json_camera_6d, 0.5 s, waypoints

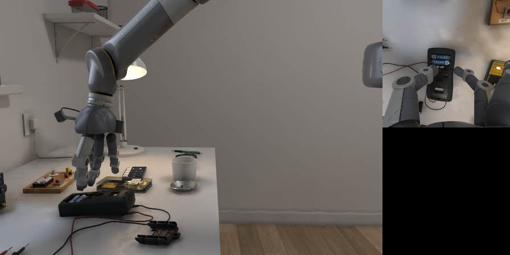R -250 123 809, -17 99 0, 6 1 100, 35, tips 0 -31 176, 30 125 157, 0 28 178, -30 125 157. Camera 313, 0 -99 -15
{"arm": {"position": [-0.250, 0.123, 0.809], "rotation": [-0.984, -0.165, 0.065, 0.065, 0.007, 0.998], "gripper": 0.035, "thumb": [0.000, -0.031, 0.176], "index": [0.030, 0.125, 0.157], "middle": [0.000, 0.028, 0.178], "ring": [-0.030, 0.125, 0.157]}}

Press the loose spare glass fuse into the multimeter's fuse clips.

{"arm": {"position": [-0.251, 0.129, 0.810], "rotation": [-0.984, -0.164, 0.069, 0.066, 0.022, 0.998], "gripper": 0.035, "thumb": [0.000, -0.031, 0.176], "index": [0.030, 0.124, 0.156], "middle": [0.000, 0.028, 0.178], "ring": [-0.030, 0.125, 0.157]}}
